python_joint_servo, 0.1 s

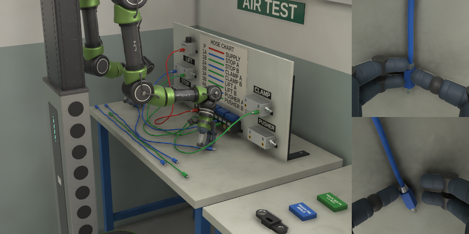R joints 0 -2 86 -21 -112 -34, 403 -254 854, 9 1 -100, 84 54 9, 24, tips 0 -21 129, 12 20 131, -12 20 131. L joints 23 -4 88 -27 -107 -43, 361 391 853, 11 5 -99, -94 33 -9, 3, tips 0 9 126, 12 -11 130, -12 -12 131. Torso joints 791. Base. Camera -681 -2018 1776, 44 83 -35, 88 -47 -1
right.servo_j([-0.007, -0.038, 1.502, -0.370, -1.958, -0.601])
right.gripper.move(0.024)
right.move_thumb(0.000, -0.021, 0.129)
right.move_index(0.012, 0.020, 0.131)
right.move_middle(-0.012, 0.020, 0.131)
left.servo_j([0.401, -0.066, 1.528, -0.467, -1.865, -0.746])
left.gripper.move(0.003)
left.move_thumb(0.000, 0.009, 0.126)
left.move_index(0.012, -0.011, 0.130)
left.move_middle(-0.012, -0.012, 0.131)
torso.move(0.791)
base.move(0.000, 0.000, 0.000)

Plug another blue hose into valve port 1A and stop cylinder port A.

right.servo_j([0.007, -0.035, 1.504, -0.418, -1.918, -0.770])
left.servo_j([0.401, -0.066, 1.527, -0.467, -1.864, -0.746])
left.gripper.move(0.000)
left.move_thumb(0.000, -0.005, 0.117)
left.move_index(0.012, 0.003, 0.122)
left.move_middle(-0.012, 0.003, 0.122)
